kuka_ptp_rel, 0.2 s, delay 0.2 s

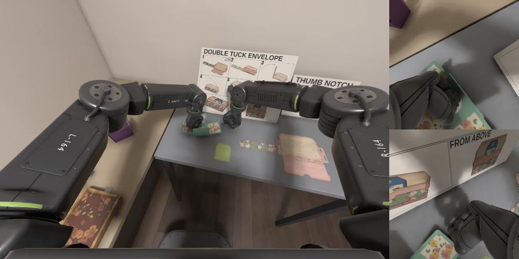R joints 91 28 -115 69 103 -65 122, 596 -140 15, -5 65 -76, 9 -75 -66, 0, tips 18 37 68, 15 38 104, 5 36 62, -8 33 56, -19 32 50. L joints 90 4 -116 61 -80 66 -29, 589 -26 10, 11 -60 -80, 4 -80 60, 0, tips 18 -37 68, 15 -39 104, 5 -36 62, -8 -34 56, -19 -33 50. Torso joints 668. Base. Head 0 50. Camera 130 -1 534, 64 0 -77, 0 -100 0

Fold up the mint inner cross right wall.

R: PTP_REL {A1 -0.33, A2 -0.82, A3 0.03, A4 -0.06, A5 -0.25, A6 0.29, A7 1.16}
